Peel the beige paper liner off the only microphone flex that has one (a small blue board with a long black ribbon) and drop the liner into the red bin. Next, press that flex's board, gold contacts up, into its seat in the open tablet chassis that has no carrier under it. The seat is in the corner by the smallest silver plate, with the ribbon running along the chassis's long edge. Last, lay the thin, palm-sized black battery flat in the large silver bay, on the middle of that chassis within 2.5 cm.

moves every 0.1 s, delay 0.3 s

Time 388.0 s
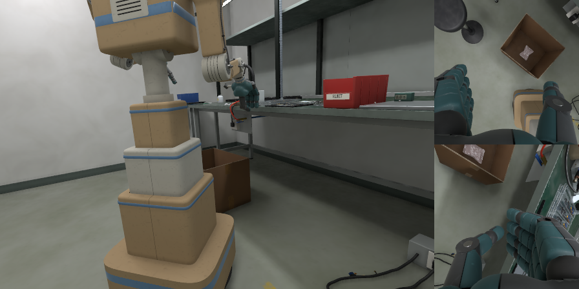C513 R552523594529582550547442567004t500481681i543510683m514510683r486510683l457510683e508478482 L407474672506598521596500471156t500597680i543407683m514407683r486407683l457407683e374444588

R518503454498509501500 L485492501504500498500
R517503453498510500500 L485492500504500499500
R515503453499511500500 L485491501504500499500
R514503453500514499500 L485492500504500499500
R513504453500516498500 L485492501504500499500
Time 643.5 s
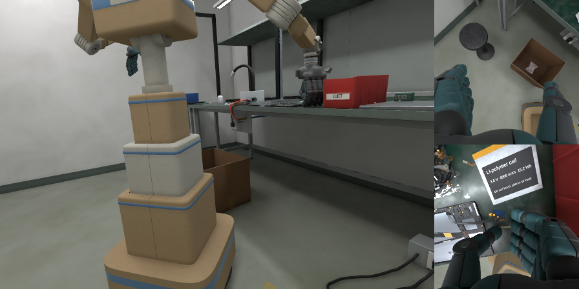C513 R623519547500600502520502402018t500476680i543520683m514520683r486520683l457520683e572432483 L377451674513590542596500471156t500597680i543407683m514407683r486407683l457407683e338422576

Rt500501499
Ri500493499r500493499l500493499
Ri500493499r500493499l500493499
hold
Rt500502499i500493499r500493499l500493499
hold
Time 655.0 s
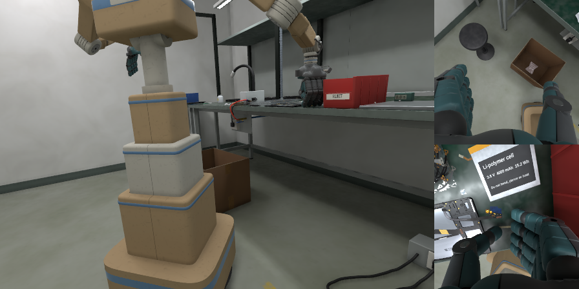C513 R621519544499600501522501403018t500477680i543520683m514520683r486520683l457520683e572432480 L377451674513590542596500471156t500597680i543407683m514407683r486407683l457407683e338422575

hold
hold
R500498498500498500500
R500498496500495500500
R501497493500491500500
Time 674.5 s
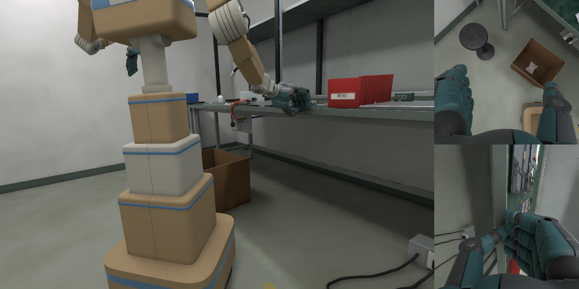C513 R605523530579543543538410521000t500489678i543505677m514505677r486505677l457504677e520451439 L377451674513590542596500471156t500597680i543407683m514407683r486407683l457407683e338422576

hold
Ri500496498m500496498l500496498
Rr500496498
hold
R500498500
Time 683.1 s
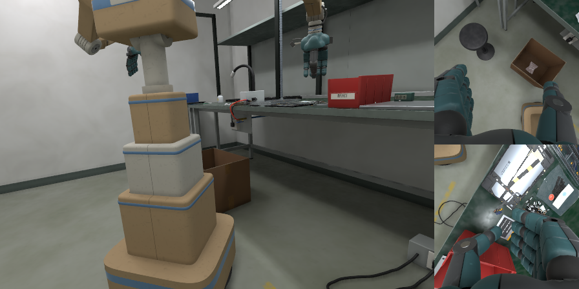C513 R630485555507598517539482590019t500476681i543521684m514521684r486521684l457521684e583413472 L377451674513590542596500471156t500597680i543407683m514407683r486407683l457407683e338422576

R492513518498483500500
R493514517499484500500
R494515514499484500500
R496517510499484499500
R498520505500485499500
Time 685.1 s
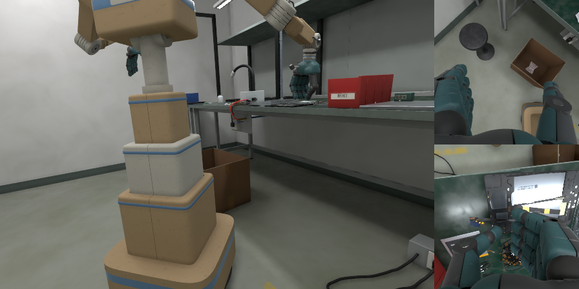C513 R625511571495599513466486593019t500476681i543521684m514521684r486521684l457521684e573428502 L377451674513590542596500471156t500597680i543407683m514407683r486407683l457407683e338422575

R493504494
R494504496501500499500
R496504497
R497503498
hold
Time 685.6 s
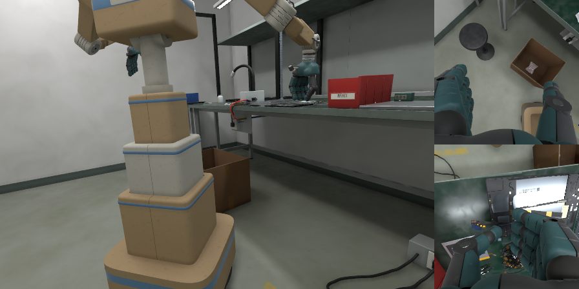C513 R623513570495599513466486593019t500476681i543521684m514521684r486521684l457521684e573429500 L377451674513590542596500471156t500597680i543407683m514407683r486407683l457407683e337422575

hold
hold
hold
R499499498
R499500498
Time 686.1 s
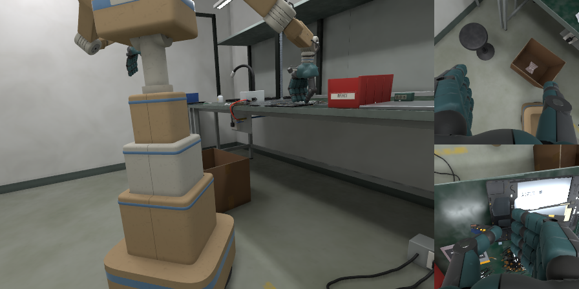C513 R622515569496599513466486593019t500476681i543521684m514521684r486521684l457521684e572431499 L377451674513590542596500471156t500597680i543407683m514407683r486407683l457407683e338422575

R499501499
R499500500
R499500500
R499501499
R498501499
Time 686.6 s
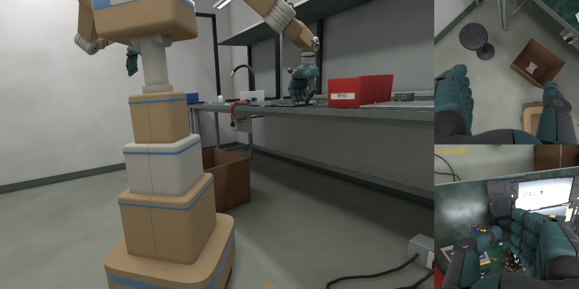C513 R622516569495599513466486593019t500476681i543521684m514521684r486521684l457521684e572431499 L377451674513590542596500471156t500597680i543407683m514407683r486407683l457407683e338422575

R498498499t500499500
hold
hold
hold
hold
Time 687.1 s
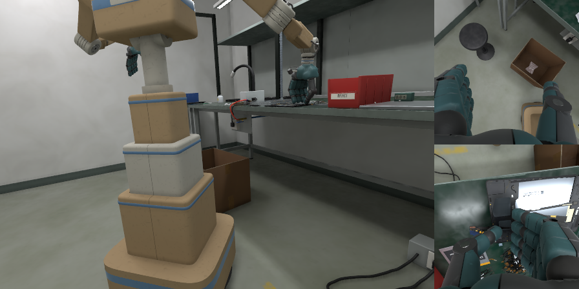C513 R622517569496599513466486593019t500476680i543521684m514521684r486521684l457521684e572431499 L377451674513590542596500471156t500597680i543407683m514407683r486407683l457407683e338422575

hold
R499499499
Rt500499500
R499500499
hold
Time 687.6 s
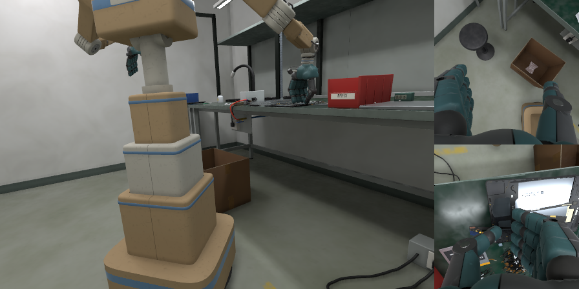C513 R622517569496599513466486593020t500476680i543521684m514521684r486521684l457521684e572431499 L377451674513590542596500471156t500597680i543407683m514407683r486407683l457407683e338422575

hold
Rt500498500
R499499499
hold
Rt500498501
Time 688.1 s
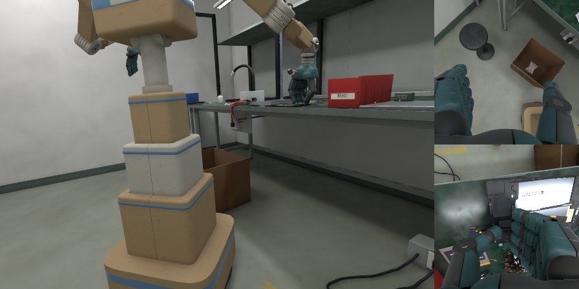C513 R622517569496599513466486593019t500476680i543521684m514521684r486521684l457521684e572431499 L377451674513590542596500471156t500597680i543407683m514407683r486407683l457407683e338422575

hold
hold
hold
hold
hold
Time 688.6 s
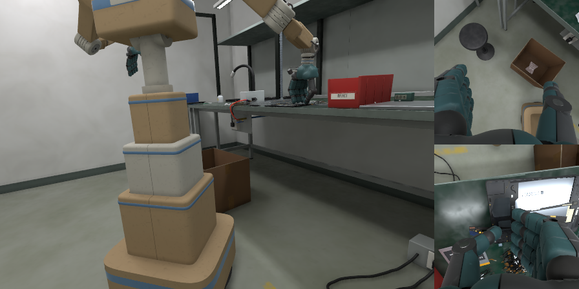C513 R622517569496599513466486593020t500476680i543521684m514521684r486521684l457521684e572431499 L377451674513590542596500471156t500597680i543407683m514407683r486407683l457407683e338422575

hold
hold
hold
hold
R498499501
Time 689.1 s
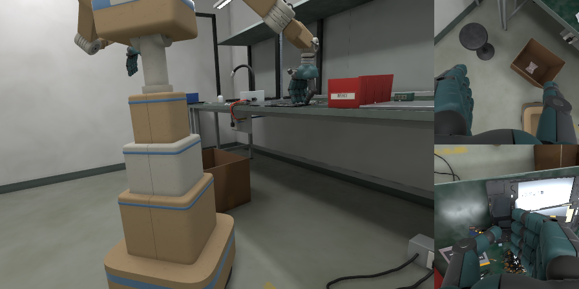C513 R622517569496599513466486593020t500476680i543521684m514521684r486521684l457521684e572431499 L377451674513590542596500471156t500597680i543407683m514407683r486407683l457407683e338422575

R498499504t500498501
R497500507500499500500
R496500507500498500500
R495500507500497500500
R496500507t500499501
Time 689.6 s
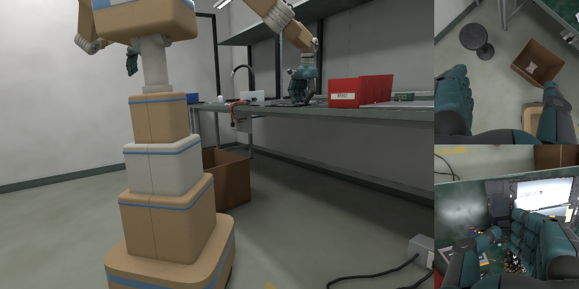C513 R622517570496599513466486593020t500475680i543521684m514521684r486521684l457521684e571431500 L377451674513590542596500471156t500597680i543407683m514407683r486407683l457407683e338422575

R496500507501498500500
R496500507501497500500
R496500508
R496500509500498501500
R496500508500497501500
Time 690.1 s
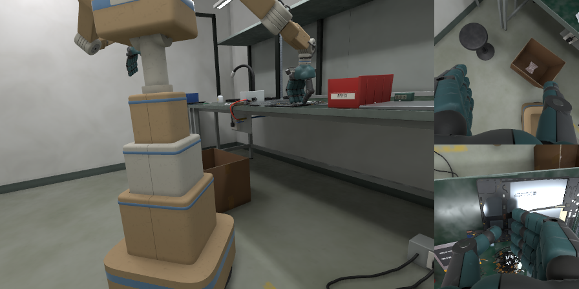C513 R621517574495599513462487591021t500475681i543521684m514521684r486521684l457521684e570431505 L377451674513590542596500471156t500597680i543407683m514407683r486407683l457407683e338422575

R496500507
R497500504501499500500
hold
Rt500499500
Rt500499500
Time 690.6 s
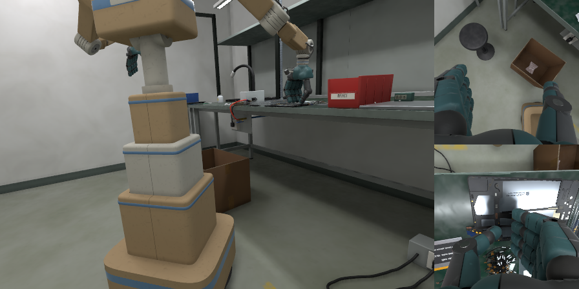C513 R619516579494599512458487590020t500475681i543521684m514521684r486521684l457521684e569430510 L377451674513590542596500471156t500597680i543407683m514407683r486407683l457407683e338422575

Rt500500499
Rt500499500
Rt500500501
R498499499t500500501
hold
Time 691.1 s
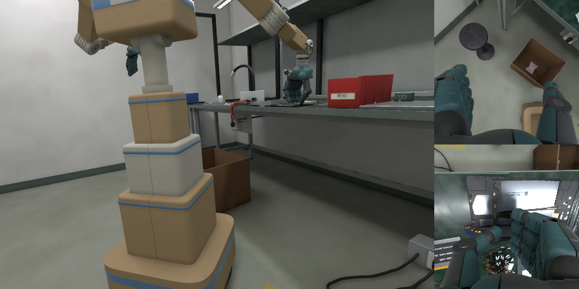C513 R619517579494599512457486589020t500475680i543521684m514521684r486521684l457521684e569430511 L377451674513590542596500471156t500597680i543407683m514407683r486407683l457407683e338422575

hold
hold
Rt500499500
hold
hold
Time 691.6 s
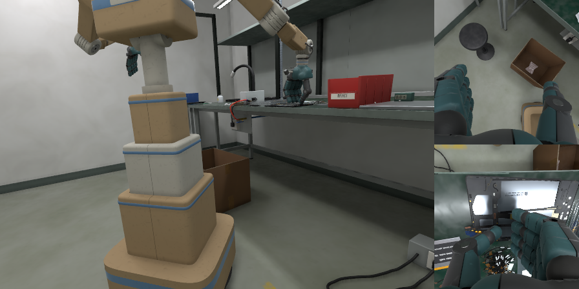C513 R619517579494599512457486589020t500476681i543521684m514521684r486521684l457521684e569430510 L377451674513590542596500471156t500597680i543407683m514407683r486407683l457407683e338422575

hold
hold
hold
hold
hold
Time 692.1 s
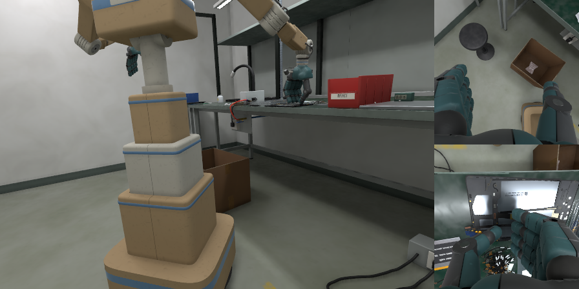C513 R619517579494599512457486589020t500476680i543521684m514521684r486521684l457521684e569430510 L377451674513590542596500471156t500597680i543407683m514407683r486407683l457407683e338422575

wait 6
Rt500498500
hold
hold
R498499501
R499499503
R499499504
R499499505
R500499505
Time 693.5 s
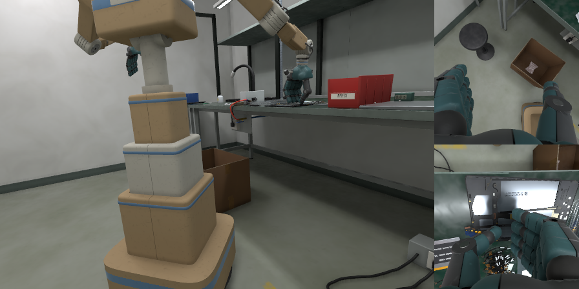C513 R619517580494599512457486589020t500475680i543521684m514521684r486521684l457521684e569430511 L377451674513590542596500471156t500597680i543407683m514407683r486407683l457407683e338422575

R500499504t500500501
R501499503
R501498501t500501500
R500497500
hold
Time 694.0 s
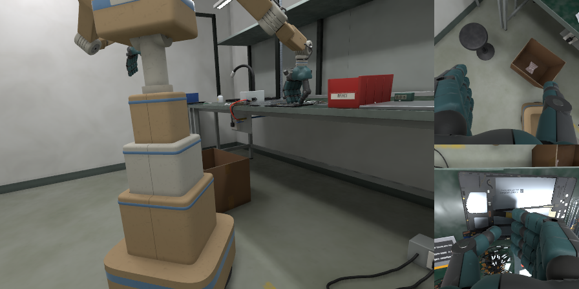C513 R619517583494599513458486589021t500474680i543521684m514521684r486521684l457521684e569429515 L377451674513590542596500471156t500597680i543407683m514407683r486407683l457407683e338422575

hold
hold
hold
hold
hold
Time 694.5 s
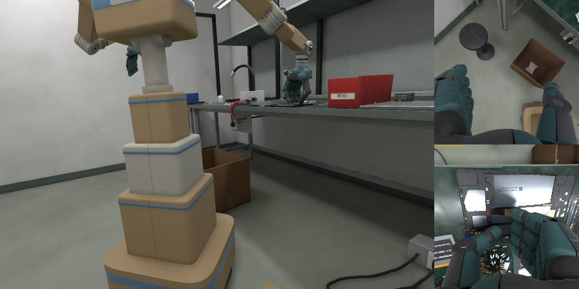C513 R620517584494599513457486589021t500475680i543521684m514521684r486521684l457521684e569428517 L377451674513590542596500471156t500597680i543407683m514407683r486407683l457407683e337422575

R500493497
R502489494
R505489489
R508493484
R510496482
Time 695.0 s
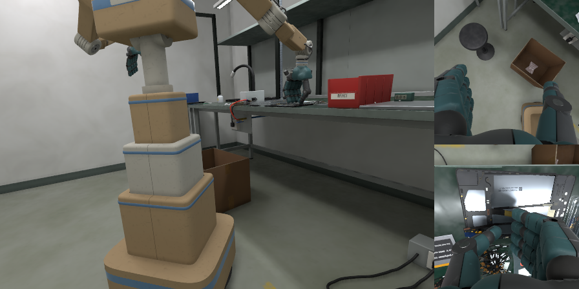C513 R620516584494599513457486589020t500475680i543521684m514521684r486521684l457521684e569428516 L377451674513590542596500471156t500597680i543407683m514407683r486407683l457407683e337422575

R510497482
R509499482
R509500483
R505499490
R500498496
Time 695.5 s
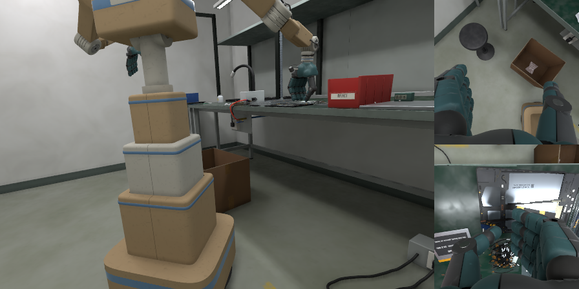C513 R625514576494599513457486589020t500475680i543521684m514521684r486521684l457521684e572427510 L377451674513590542596500471156t500597680i543407683m514407683r486407683l457407683e337422575

hold
hold
hold
hold
hold
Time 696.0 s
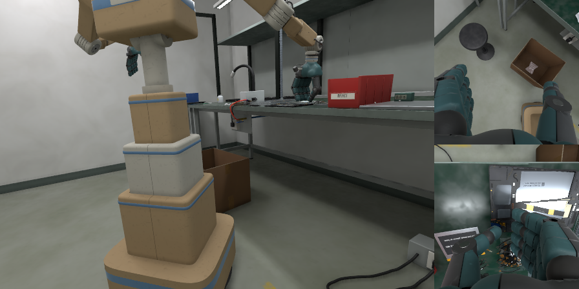C513 R628514572494599513457486589020t500475680i543521684m514521684r486521684l457521684e573426508 L377451674513590542596500471156t500597680i543407683m514407683r486407683l457407683e338422575

R498498498
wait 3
R494499500
R491500501
R493500500
hold
hold
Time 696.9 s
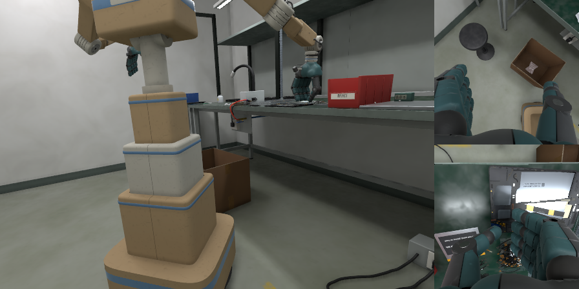C513 R627514572494599513458486589020t500475680i543521684m514521684r486521684l457521684e573427508 L377451674513590542596500471156t500597680i543407683m514407683r486407683l457407683e337422575

hold
hold
hold
R499498499
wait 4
R499499499
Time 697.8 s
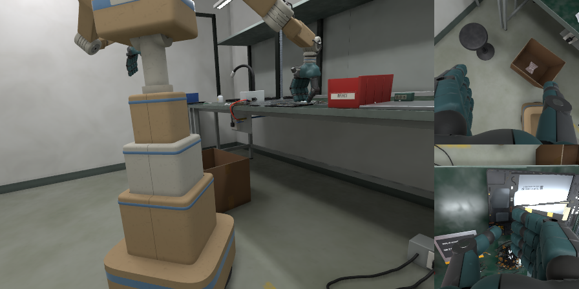C513 R626515572494599513457486589020t500475680i543521684m514521684r486521684l457521684e572427507 L377451674513590542596500471156t500597680i543407683m514407683r486407683l457407683e337422575

R499501499
R498501499
R498501499
R499501499
R498497499
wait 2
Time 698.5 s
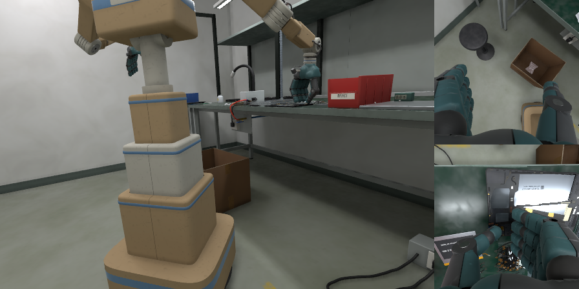C513 R626516573494599513458486589020t500475680i543521684m514521684r486521684l457521684e572427508 L377451674513590542596500471156t500597680i543407683m514407683r486407683l457407683e337422575

R499498498
hold
hold
hold
R499498499
